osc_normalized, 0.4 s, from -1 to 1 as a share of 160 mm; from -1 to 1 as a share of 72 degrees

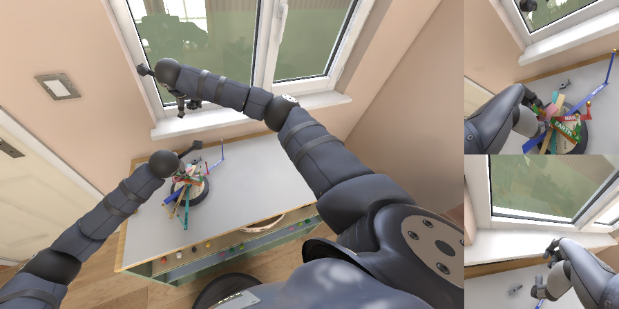R 698 -111 294, 16 14 -98, 72 -70 2, 21, tips 17 22 107, 17 73 107, 7 44 74, -10 41 66, -21 39 60. L 546 -25 140, 6 -20 -98, -98 -18 -2, 12, tips 14 -26 124, 16 -61 126, 7 -44 63, -10 -43 57, -22 -42 52. Base. Head -26 46. Camera 123 -35 624, 63 -30 -72, -43 -90 0

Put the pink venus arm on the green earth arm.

[0.000, 0.000, 0.000, 0.000, 0.000, 0.000, 0.55, 0.000, 0.000, 0.000, 0.000, 0.000, 0.000, 0.000, 0.000, 0.000, 0.000, 0.000, 0.000, 0.000, 0.000, 0.000, -0.004, 0.002, -0.028, 0.000, 0.000, 0.000, 0.69, -0.005, 0.073, 0.013, -0.007, -0.076, 0.018, 0.000, 0.000, 0.000, 0.000, 0.000, 0.000, 0.000, 0.000, 0.000, 0.000, 0.000, 0.000, 0.000, 0.000]
